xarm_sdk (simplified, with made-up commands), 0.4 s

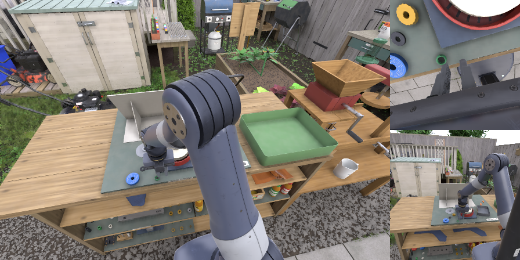R 428 186 60, 0 0 -100, -2 -100 0, 20. Base. Camera 21 137 690, 70 -15 -70, -22 -98 0
arm.set_servo_cartesian([428.4, 186.2, 59.8, -179.8, 0.1, -0.9])
arm.set_gripper_position(152)
base.move(0.0, 0.0, 0.0)

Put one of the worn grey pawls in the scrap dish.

arm.set_servo_cartesian([447.0, 104.9, 99.9, -179.6, 0.0, -2.5])
base.move(0.0, -0.2, 0.0)
